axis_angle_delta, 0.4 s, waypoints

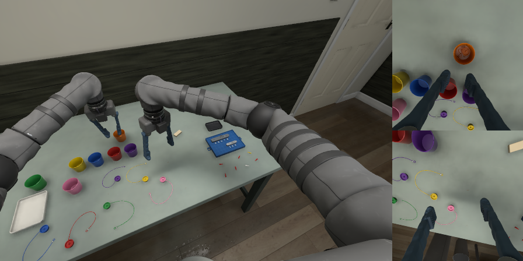R 523 57 128, -7 6 -100, 56 -83 -9, 95. L 672 264 102, 8 2 -100, 18 -98 -1, 32. Camera 99 -14 648, 68 -12 -72, -17 -98 0

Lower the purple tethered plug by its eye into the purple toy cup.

right position: -1.4 6.2 -3.9; rotation: 0.60 0.39 0.69 15.0; gripper: 4.4
left position: -13.3 0.0 -0.9; rotation: 0.02 0.13 -0.99 21.9
